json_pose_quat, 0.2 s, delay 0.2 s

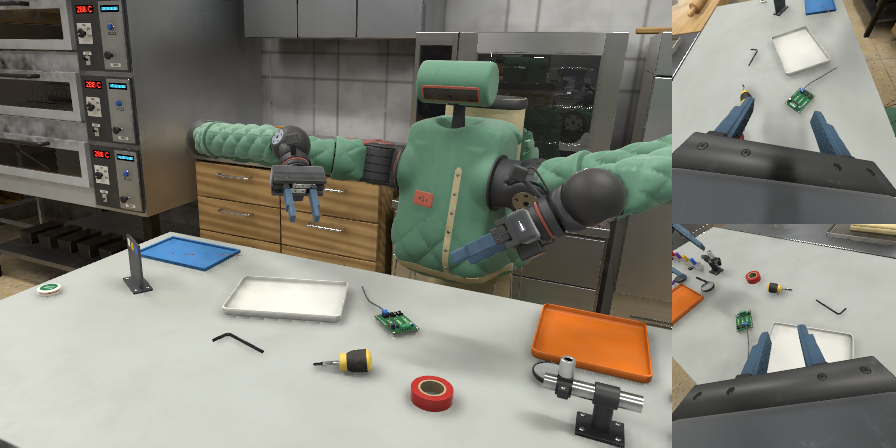R 720 -12 172, 55 65 -53, 79 -61 7, 38. L 717 337 168, 27 -78 -56, -94 -9 -32, 80. Camera 1515 666 490, -76 -57 -31, -60 80 1
{"right": {"position": [0.720, -0.012, 0.172], "rotation": [0.187, -0.778, -0.401, -0.447], "gripper": 0.038}, "left": {"position": [0.717, 0.337, 0.168], "rotation": [0.193, 0.603, -0.645, 0.428], "gripper": 0.080}}

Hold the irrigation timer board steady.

{"right": {"position": [0.703, 0.073, 0.135], "rotation": [0.176, -0.801, -0.433, -0.374], "gripper": 0.026}, "left": {"position": [0.740, 0.294, 0.121], "rotation": [0.250, 0.552, -0.728, 0.322], "gripper": 0.077}}
